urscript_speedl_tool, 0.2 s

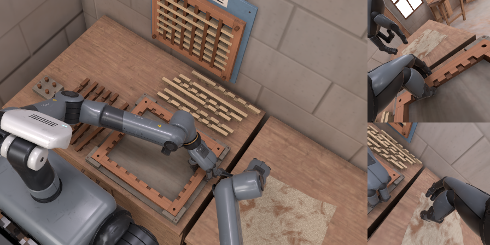R 295 1276 511, 0 100 0, 57 0 82, 40, tips 17 18 123, 26 75 125, 6 75 125, -13 40 66. L 152 1362 564, 2 100 -5, -83 5 56, 31, tips 17 -21 124, 26 -69 125, 6 -69 124, -14 -42 57. Base. Camera 2264, 6 87 49, 100 -7 0

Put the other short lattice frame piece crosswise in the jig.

speedl(in_tool([0.000, 0.000, 0.000, 0.00, 0.00, 0.00]), a=5) # right
rq_move(148) # right
set_thumb([0.000, 0.000, 0.000]) # right
set_index([0.000, 0.000, 0.000]) # right
set_middle([0.000, 0.000, 0.000]) # right
set_ring([0.000, 0.000, 0.000]) # right
speedl(in_tool([-0.001, 0.006, 0.000, 0.00, 0.00, 0.00]), a=5) # left
rq_move(167) # left
set_thumb([-0.001, 0.013, 0.001]) # left
set_index([0.000, -0.007, 0.001]) # left
set_middle([0.000, -0.007, 0.001]) # left
set_ring([0.000, 0.000, 0.000]) # left
set_base([0.000, 0.000, 0.00])
